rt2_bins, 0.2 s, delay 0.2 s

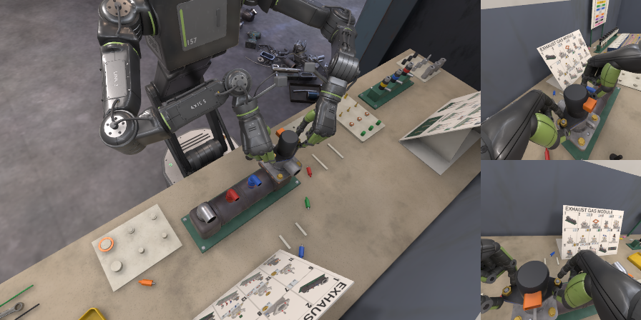R 519 -43 212, 21 38 -90, 87 -50 -1, 9, tips 15 31 124, 15 65 126, 6 44 68, -9 41 60, -21 40 54. L 522 59 212, -22 -38 -90, -87 50 0, 10, tips 16 -29 124, 15 -65 125, 6 -44 69, -10 -40 62, -21 -40 57. Base. Camera 769 -378 821, -40 35 -85, 58 81 6

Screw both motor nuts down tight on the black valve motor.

0 129 128 128 129 128 182 229 128 128 128 128 127 127 128 128 129 127 128 129 128 128 128 127 128 128 129 128 182 225 128 128 128 128 128 128 128 128 129 128 128 129 128 128 129 128 128 128
